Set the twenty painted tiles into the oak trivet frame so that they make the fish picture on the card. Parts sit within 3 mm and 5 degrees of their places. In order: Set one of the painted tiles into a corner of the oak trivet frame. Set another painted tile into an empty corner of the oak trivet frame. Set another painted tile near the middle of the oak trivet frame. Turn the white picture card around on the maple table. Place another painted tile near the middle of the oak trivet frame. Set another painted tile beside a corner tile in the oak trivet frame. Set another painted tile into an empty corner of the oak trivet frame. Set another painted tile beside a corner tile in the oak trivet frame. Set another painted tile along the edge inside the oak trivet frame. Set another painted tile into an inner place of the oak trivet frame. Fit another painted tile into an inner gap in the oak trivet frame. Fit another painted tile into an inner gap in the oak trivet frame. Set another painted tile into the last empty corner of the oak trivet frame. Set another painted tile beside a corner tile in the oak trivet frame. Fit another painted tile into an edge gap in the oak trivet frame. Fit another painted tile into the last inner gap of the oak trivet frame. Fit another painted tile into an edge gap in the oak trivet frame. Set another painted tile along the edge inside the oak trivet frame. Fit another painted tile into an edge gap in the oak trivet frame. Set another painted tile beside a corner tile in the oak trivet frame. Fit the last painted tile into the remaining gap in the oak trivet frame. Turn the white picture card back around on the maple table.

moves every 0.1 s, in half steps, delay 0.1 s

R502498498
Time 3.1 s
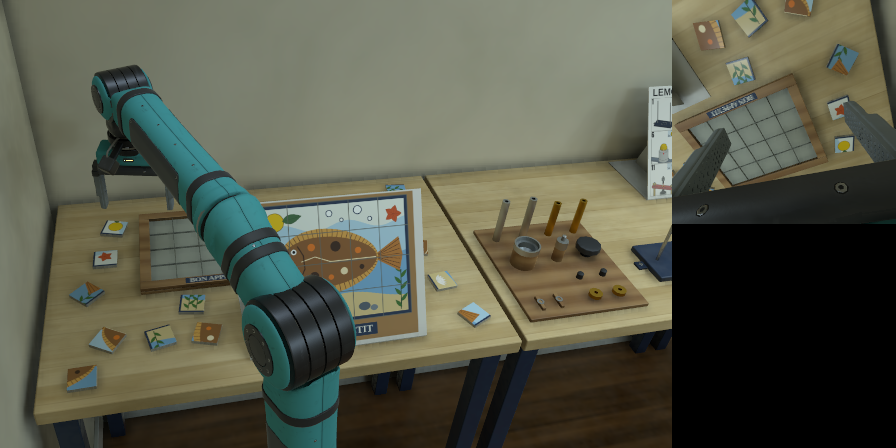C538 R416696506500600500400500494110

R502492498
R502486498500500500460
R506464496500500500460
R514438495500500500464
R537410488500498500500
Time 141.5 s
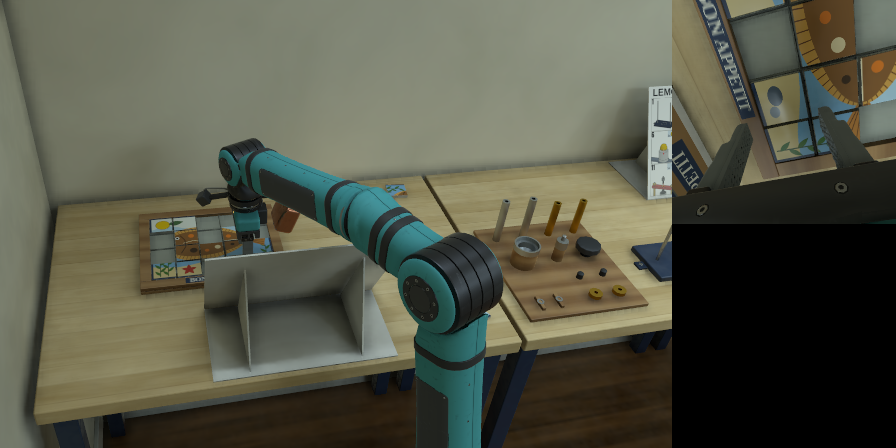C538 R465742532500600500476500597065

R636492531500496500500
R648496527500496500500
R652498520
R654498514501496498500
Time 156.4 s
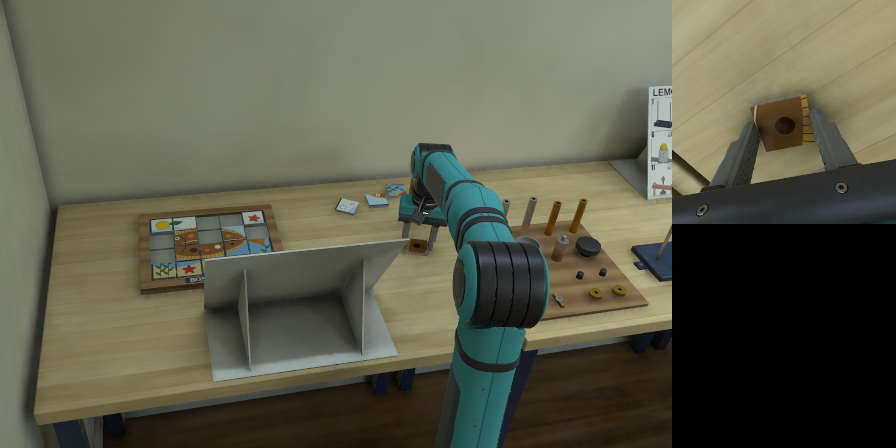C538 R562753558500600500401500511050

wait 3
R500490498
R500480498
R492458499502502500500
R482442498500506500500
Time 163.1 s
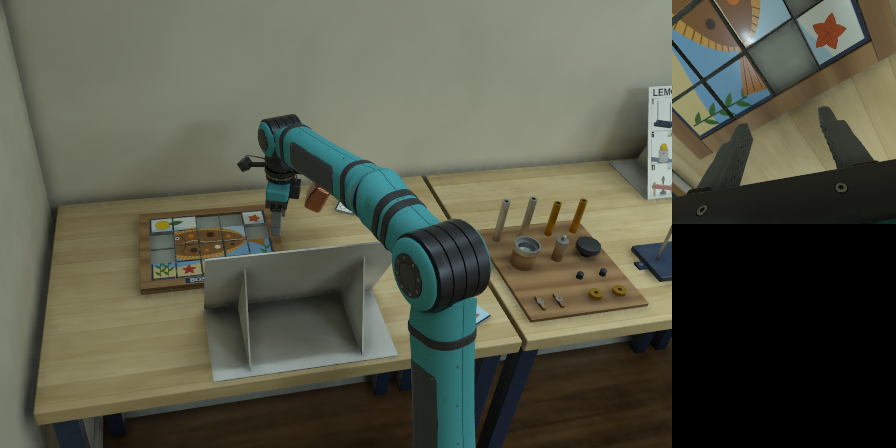C538 R483742556499600500510501599065

R649496465502532498500
R647496459502532498500
R649498451500532498500
R648498443499532498500
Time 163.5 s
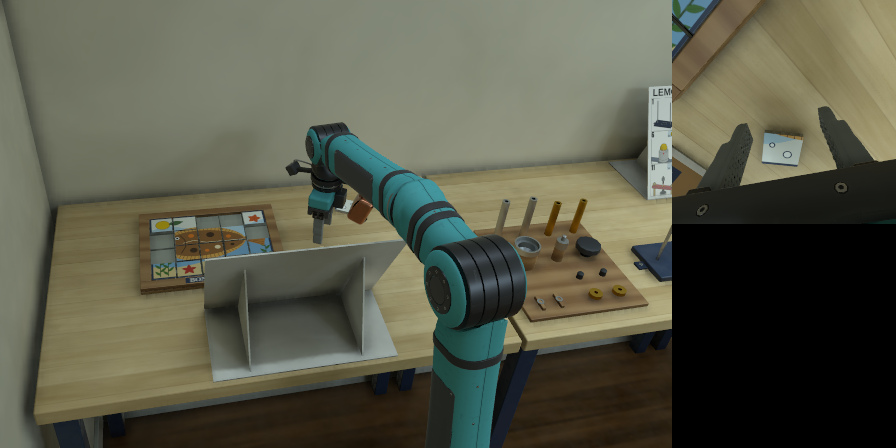C538 R508741551500600500529500596065

R649498437500532500500
R649498431500532500500
R650498423499532498500
R650496416499532498500
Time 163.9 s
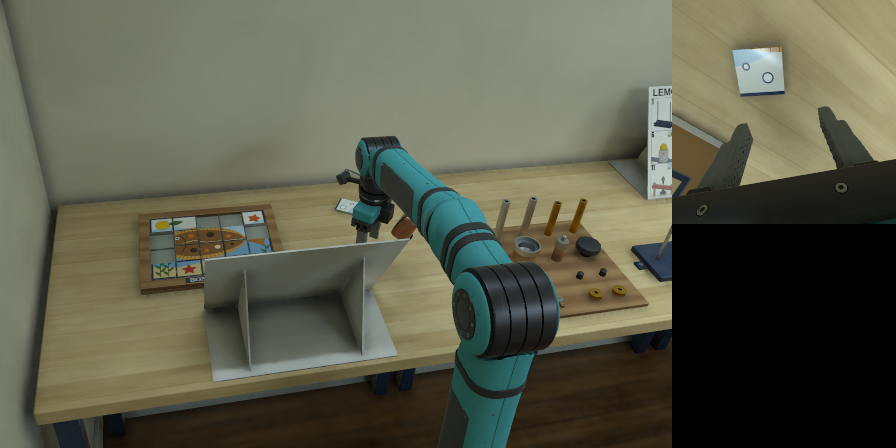C538 R534742541499600500547500588065

R651496409499532498500
R649498402501532497500
R649500396500532497500
R645502393500530497500
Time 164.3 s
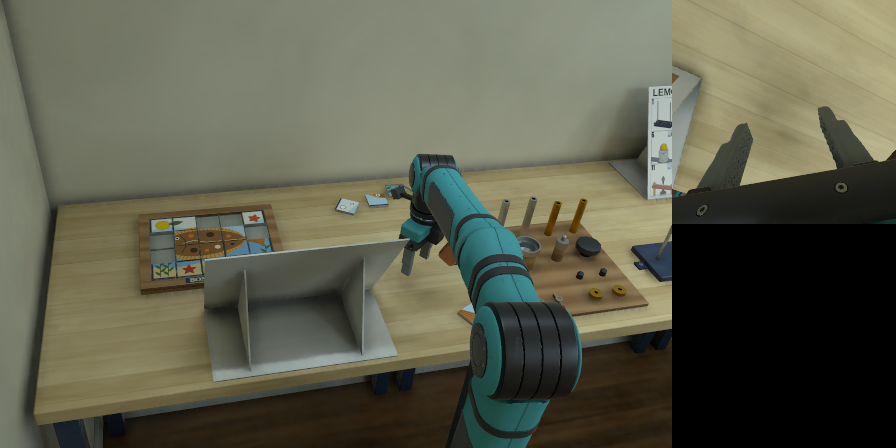C538 R559741526499600500563501578065

R629512401499528499500
R604522415497524497500
R568526443497516497500
R536520468
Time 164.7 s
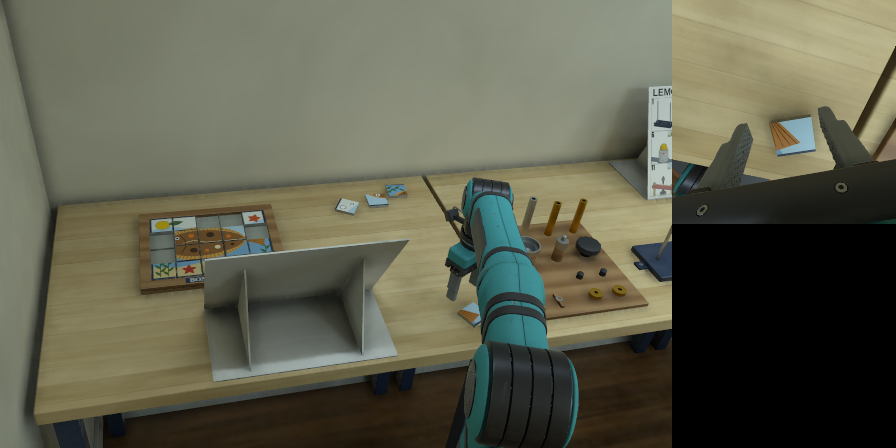C538 R582744509498600501575501566065

R514512486500504497500
hold
hold
hold
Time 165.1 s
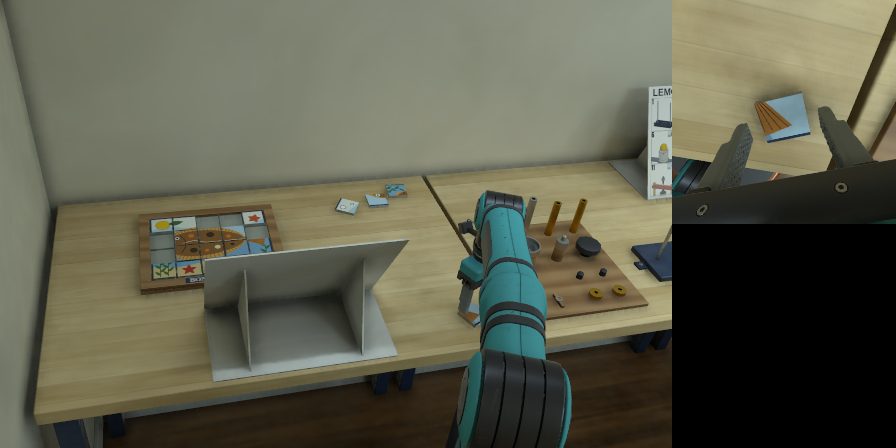C538 R587747505500600500578500563065

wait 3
R498498499
hold
hold
R497510497500498500500
R497522497500496500500
R497530497
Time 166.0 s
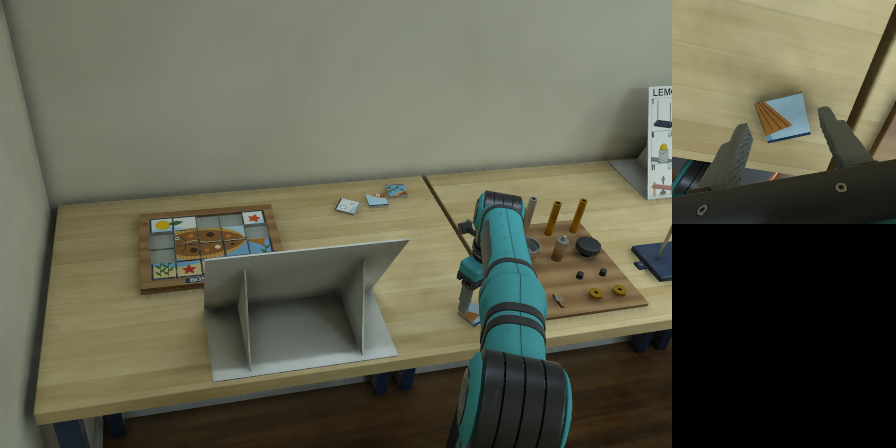C538 R587747505500600500578500563065

R500528497
R500518497
R501512498
hold
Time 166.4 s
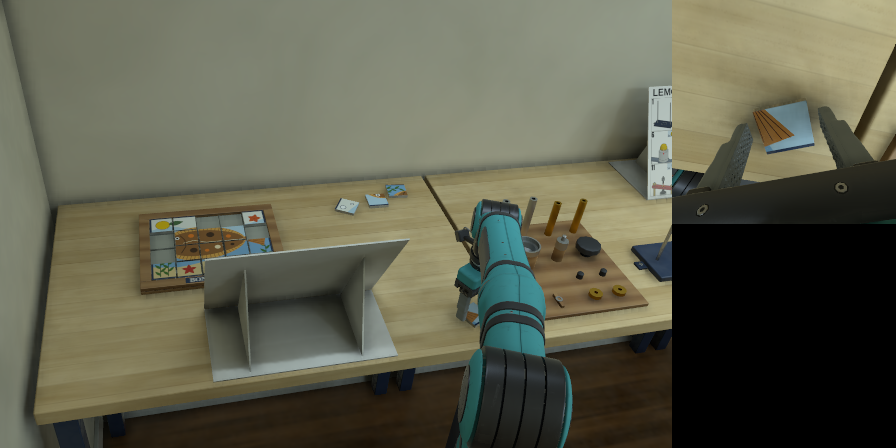C538 R586752505500600500577500564065

hold
hold
R498498499500500500460
R498498499500500500460
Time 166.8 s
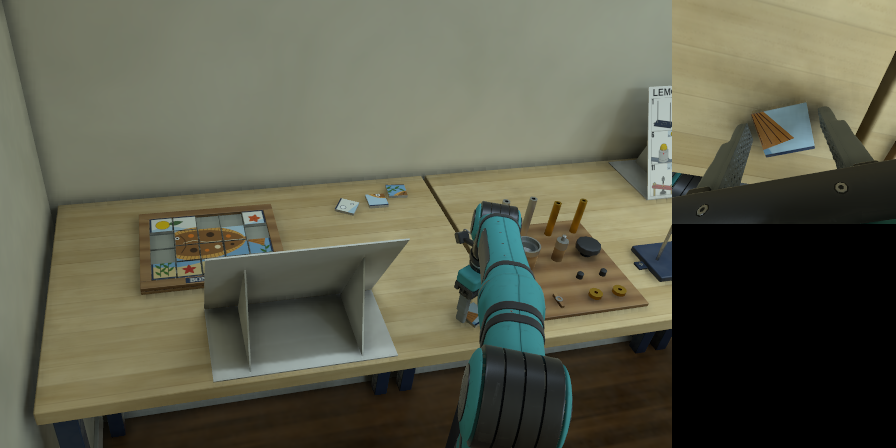C538 R586753505500600500577500564065

R498498499500500500460
R500498497500500500490
R500498497500500500490
R500498497500500500490
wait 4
R501490498
R498480499
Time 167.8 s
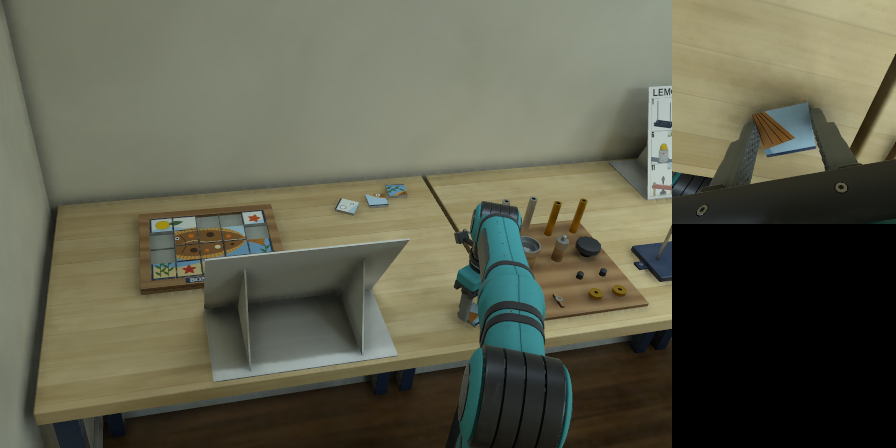C538 R586753505500600500577500564050

R492458504500498500500
R478442513500494500500
R451442537502486501500
R419456557500478500500
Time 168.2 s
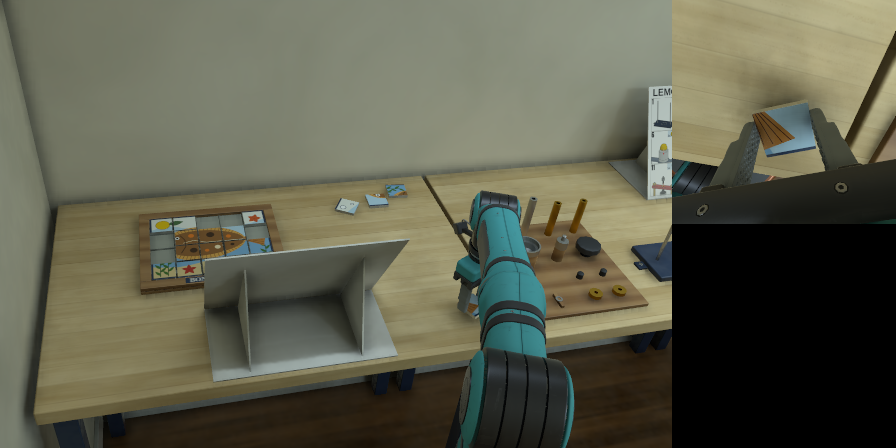C538 R584746506500600500575500566050

R387474579500470500500
R366488591500464500500
R355494594501462501500
R350498592503462503500
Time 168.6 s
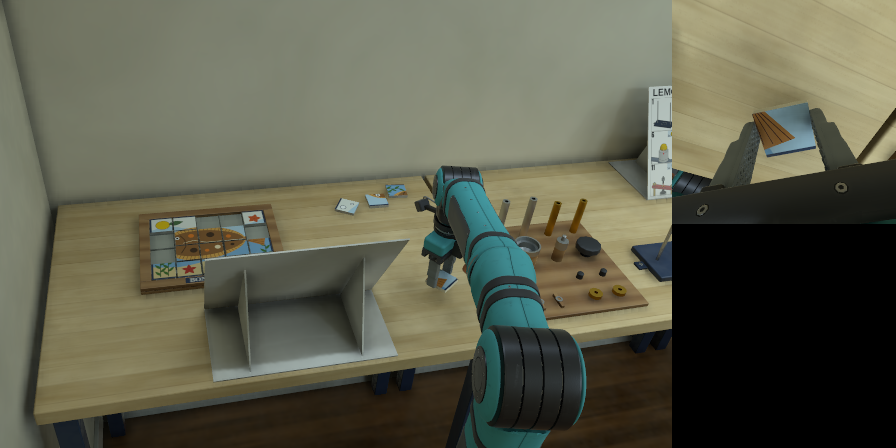C538 R565742520501600499563500578050

R350498586502462503500
R350498582499462503500
R350498577499462503500
R351500573501462502500
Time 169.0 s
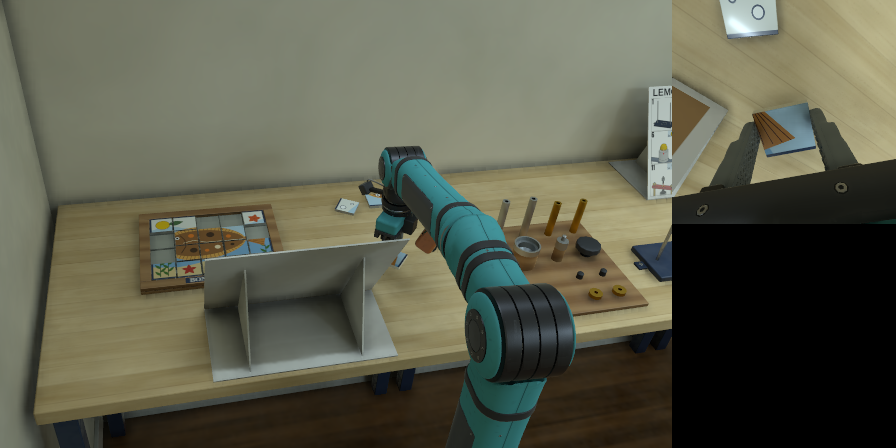C538 R540741535501600500544500590050

R350500567501462502500
R351498564501462502500
R352498558501462502500
R354498552500462502500
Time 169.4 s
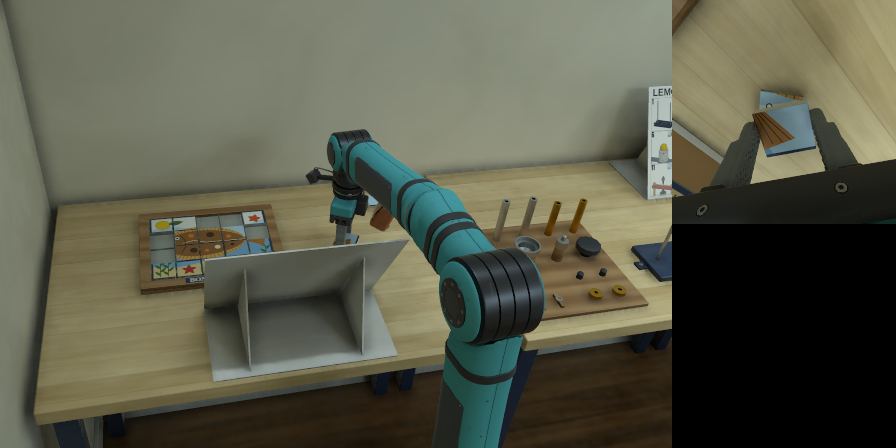C538 R514741547501600500522500598050

R354498545500460502500
R354500542500460502500
R355500538500462502500
R361504532500464502500
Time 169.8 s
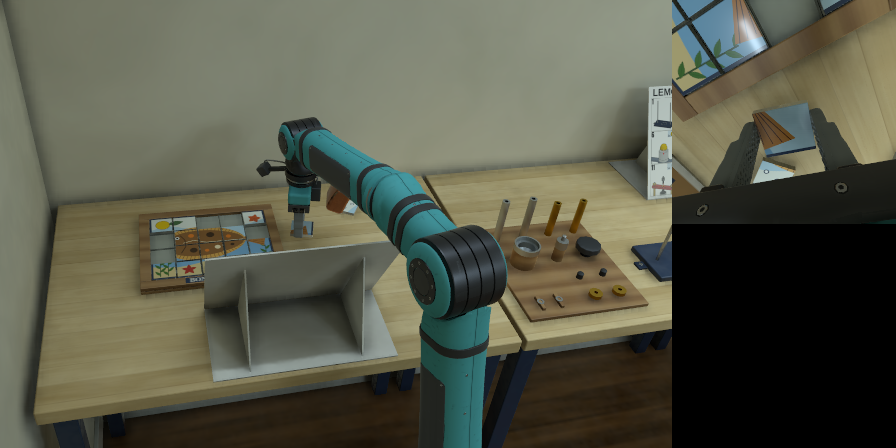C538 R488741555501600500499500600050

R379514523500466502500
R402526517502472502500
R438528509502480502500
R467524504
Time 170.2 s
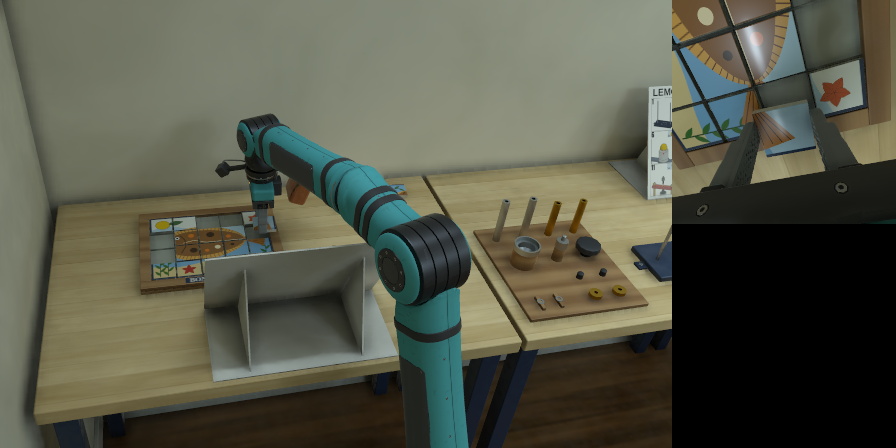C538 R468745559501600500480500598050

hold
R498504500
hold
hold
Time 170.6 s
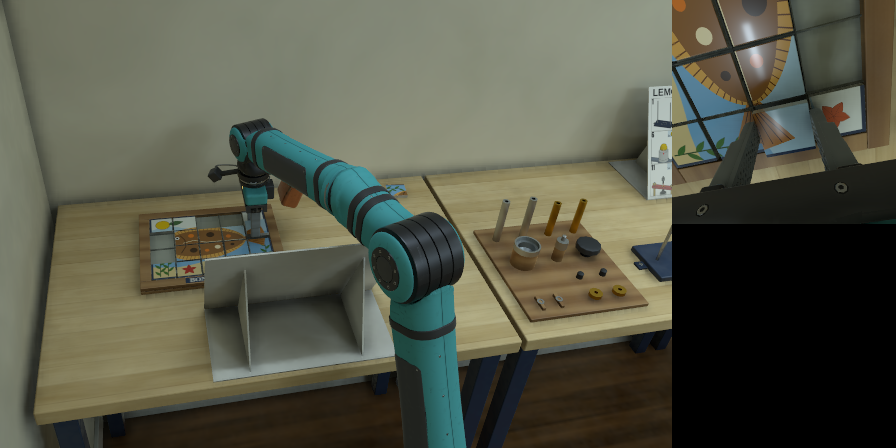C538 R465747560500600500477500597050

hold
hold
hold
R504496499
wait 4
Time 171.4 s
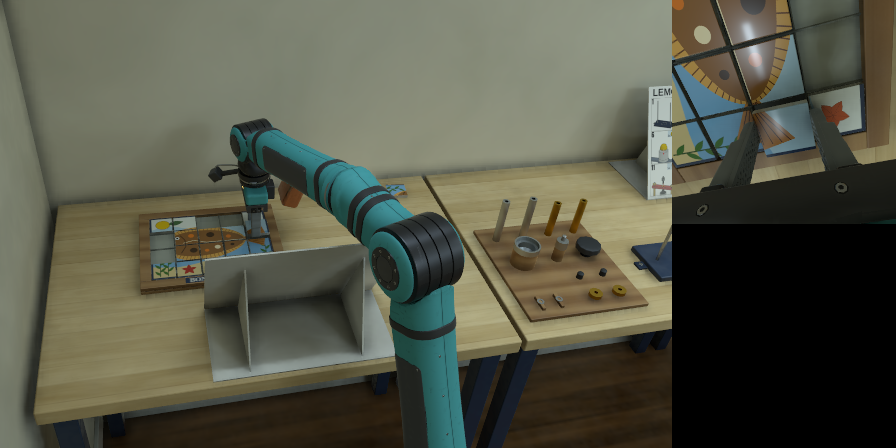C538 R465747560500600500477500597050

R502500499500498500500
R503504497
R503508497
R502508499
R502504499
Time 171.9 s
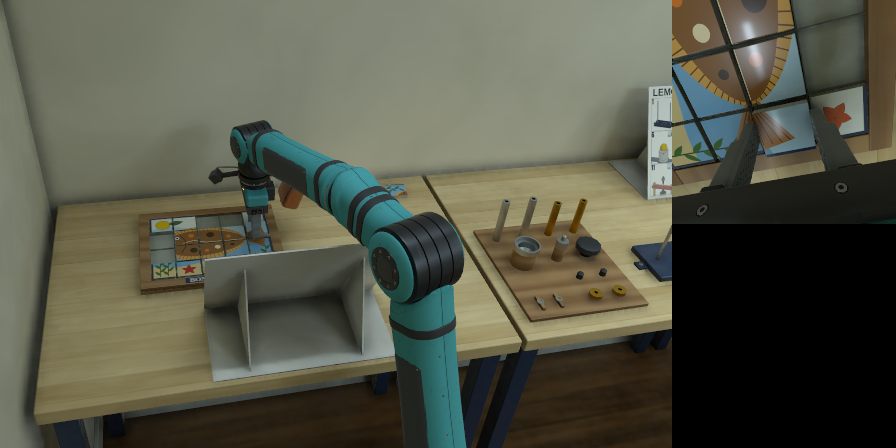C538 R465749560500600500476500597050

R502502499500500500511
hold
hold
hold
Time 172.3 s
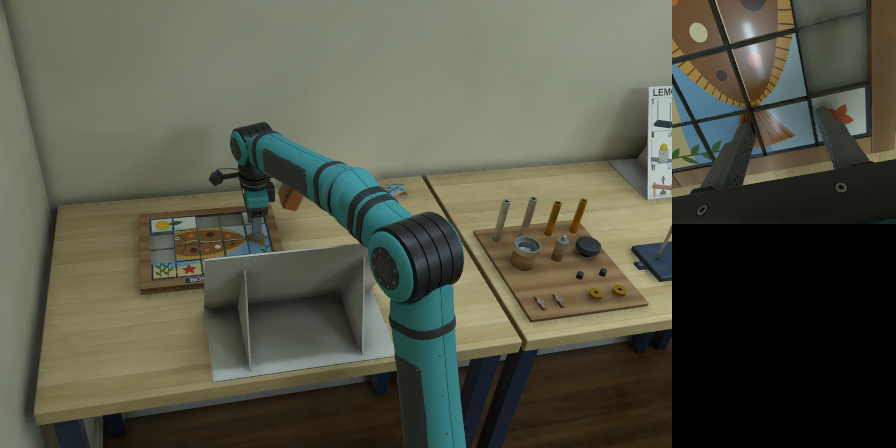C538 R466749560500600500476500597061

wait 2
R500490498
R502480499500500500504
R509464496500504500500
R525454492498512500500
R558458483497530495500
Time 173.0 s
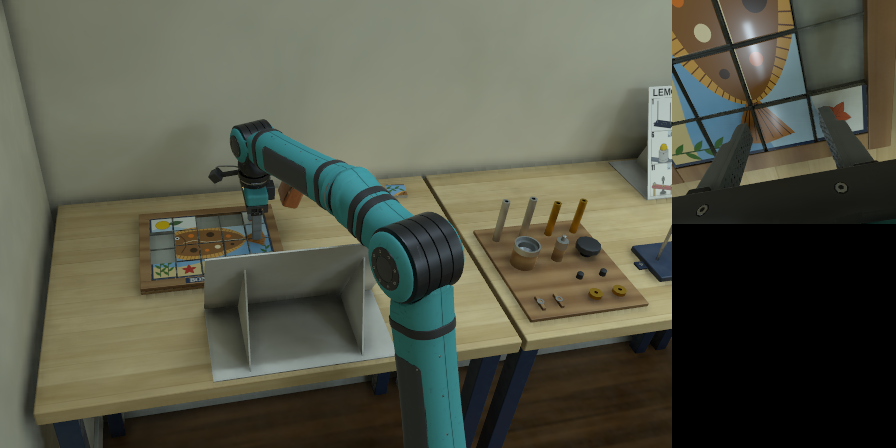C538 R466747560500600500477500597065

R592470473496546491500
R628484463494562487500
R651492456495570486500
R662496454496574482500
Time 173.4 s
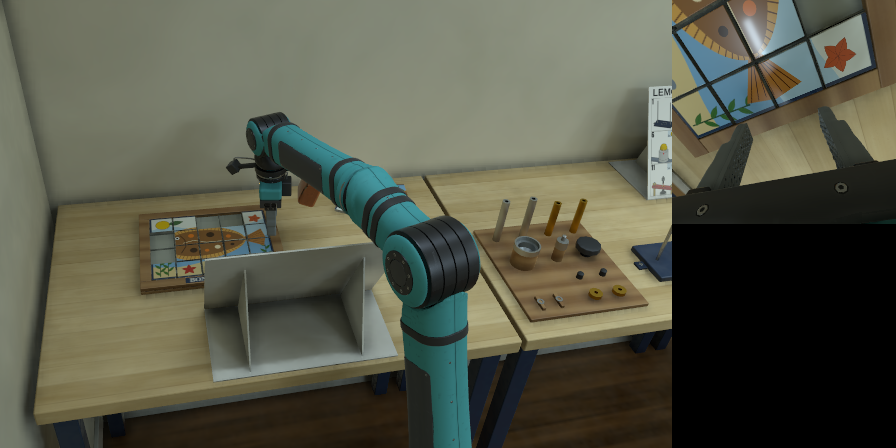C538 R479742556504600497500503600065

R662500452496574480500
R644512459497568480500
R617524465498558484500
R577526477498538487500
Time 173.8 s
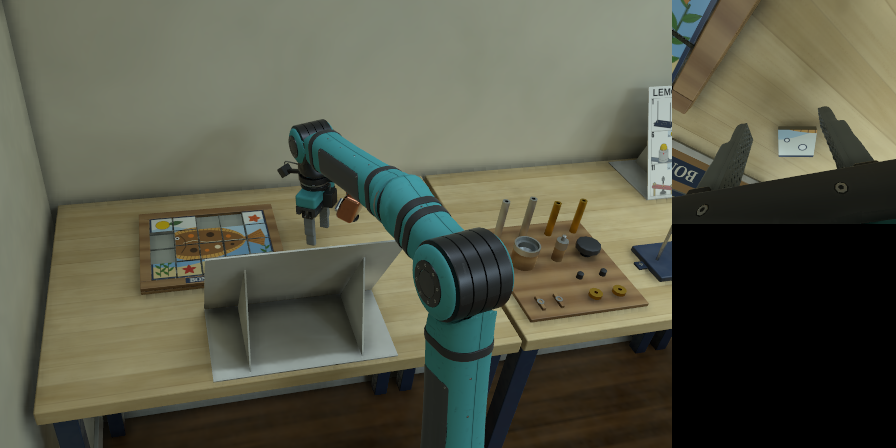C538 R506742548512599492543503590065

R543522486500522493500
R518512495
hold
hold
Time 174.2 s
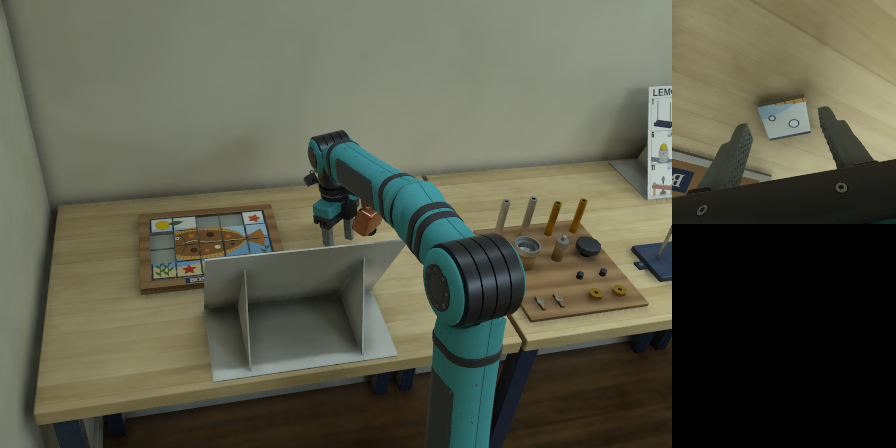C538 R516746546515598489558500581065

hold
R500510497
R500522497
R500528497
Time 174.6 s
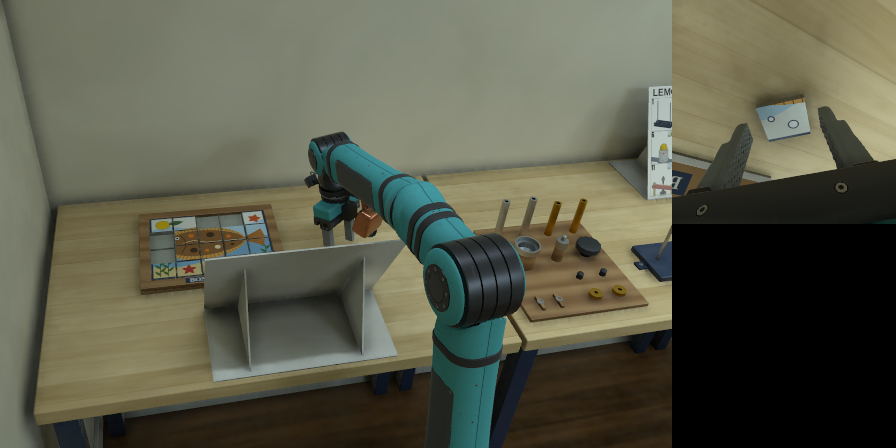C538 R516747546515598489559500581065

R502526499
R502518499
R502512499
hold
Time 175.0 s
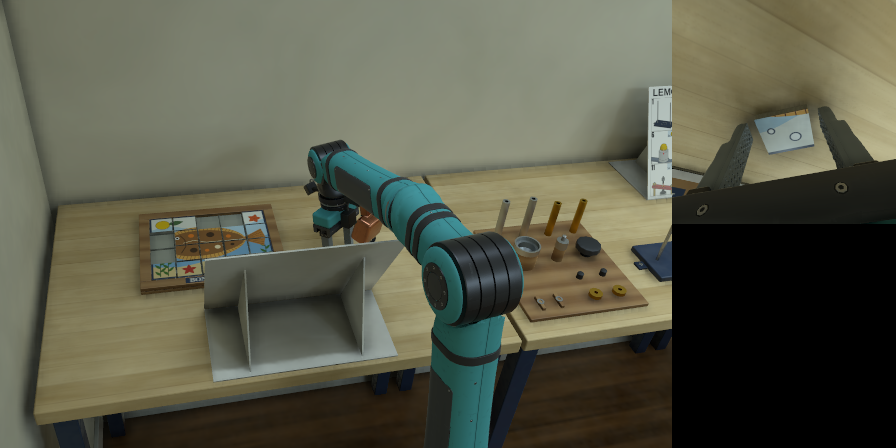C538 R516752546515598489559500581065

hold
hold
R502498499500500500460
R502498499500500500460
R502498499500500500460
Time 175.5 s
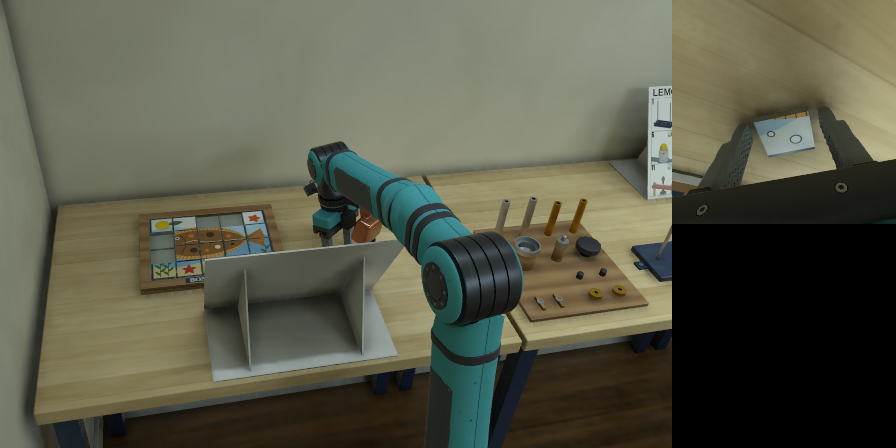C538 R516753546515598489558500581054

R502498499500500500490
R500498497500500500490
R500498497500500500490
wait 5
R502490499
R502480499
R497458500500494500500
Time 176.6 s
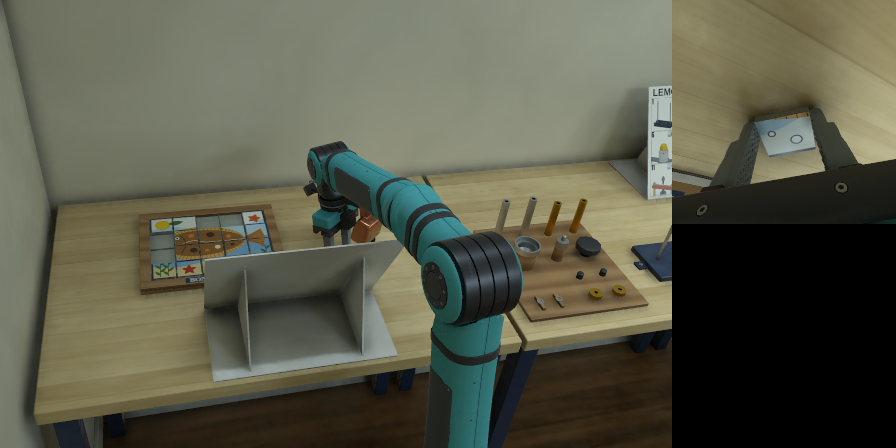C538 R516753546515598489559500581050

R488442501500486503500
R467440506499466506500
R445452511499446510500
R422472517498426513500
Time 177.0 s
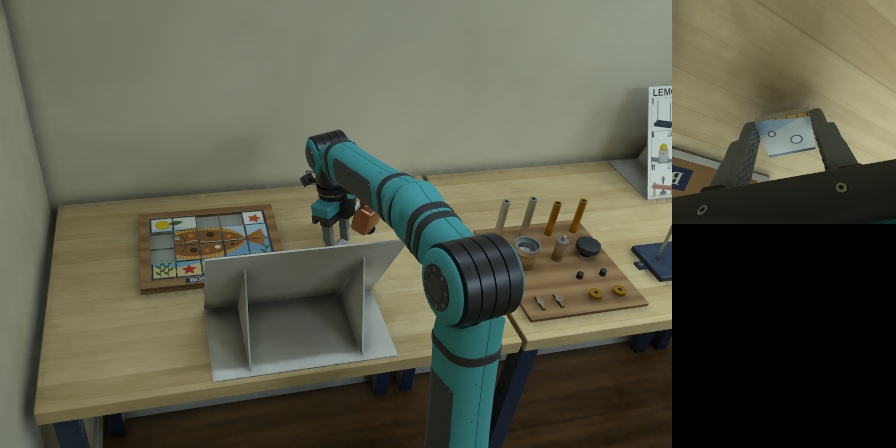C538 R514745546515598490552501586050

R406488521500414513500
R398496523500410513500
R396498521502408512500
R395496523505408512500
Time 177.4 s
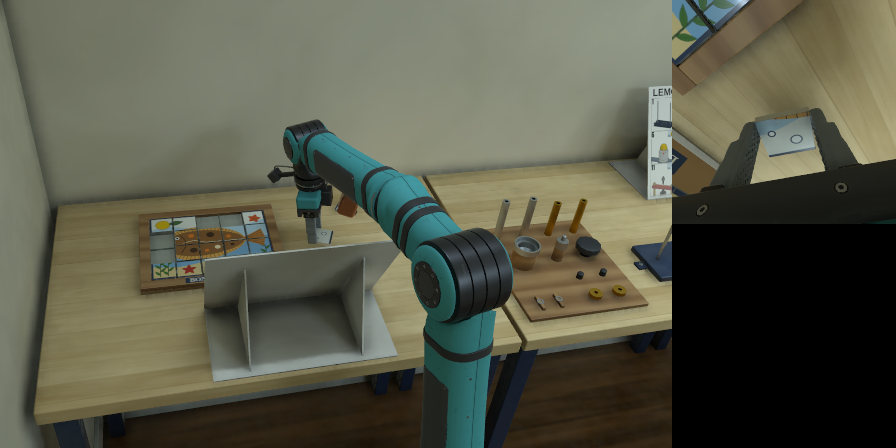C538 R499742550512599495506504600050

R396498522505408510500
R397498522505408507500
R398498522507408505500
R396496524507408504500
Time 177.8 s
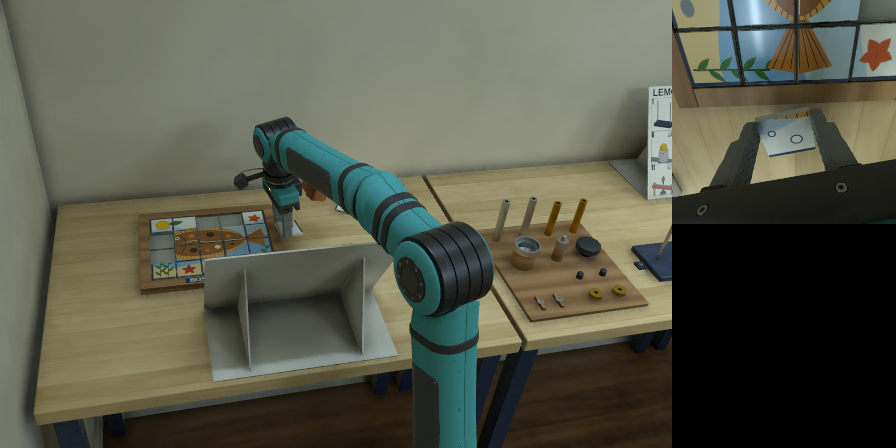C538 R480742554507600502453501588050

R396496523508408503500
R396496524510408501500
R396498522511408501500
R397498522513408499500
